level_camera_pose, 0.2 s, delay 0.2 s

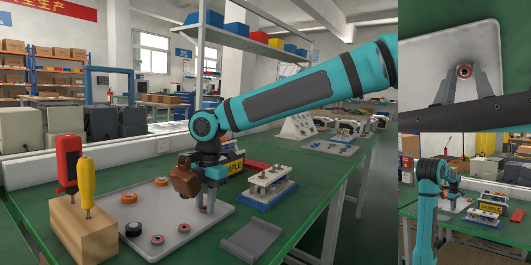R 29 319 599, 0 100 0, 75 0 -66, 29. Camera 340, 1 19 98, 100 -4 0
R507580400500600500575500434029

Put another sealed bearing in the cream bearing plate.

R509572401500600500575500434019
